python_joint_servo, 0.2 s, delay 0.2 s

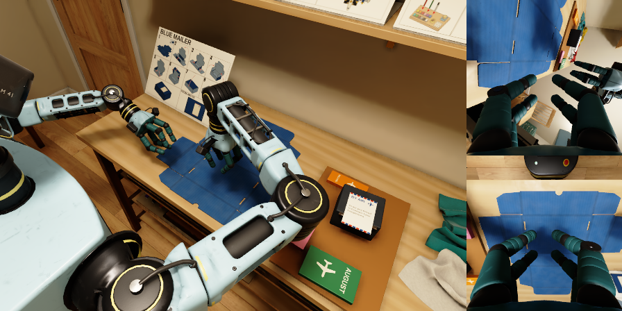R joints 86 25 -80 94 87 -98 -22, 470 -57 156, 0 0 -100, 0 100 0, 22, tips 19 -19 131, 19 19 131, -19 19 131, -19 -19 131. L joints 35 67 -45 107 -53 57 -60, 445 146 132, 6 -88 -47, 24 -44 86, 22, tips 19 19 131, 19 -19 131, -19 -19 131, -19 19 131. Torso joints 659. Base. Camera 49 -388 743, 57 39 -72, 58 -81 2
right.servo_j([1.505, 0.439, -1.401, 1.640, 1.520, -1.717, -0.379])
right.gripper.move(0.022)
right.move_thumb(0.019, -0.019, 0.131)
right.move_index(0.019, 0.019, 0.131)
right.move_middle(-0.019, 0.019, 0.131)
right.move_ring(-0.019, -0.019, 0.131)
left.servo_j([0.607, 1.166, -0.785, 1.870, -0.925, 1.002, -1.054])
left.gripper.move(0.022)
left.move_thumb(0.019, 0.019, 0.131)
left.move_index(0.019, -0.019, 0.131)
left.move_middle(-0.019, -0.019, 0.131)
left.move_ring(-0.019, 0.019, 0.131)
torso.move(0.659)
base.move(0.000, 0.000, 0.000)

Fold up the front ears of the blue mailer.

left.servo_j([0.488, 1.184, -0.621, 1.894, -1.122, 1.191, -1.212])
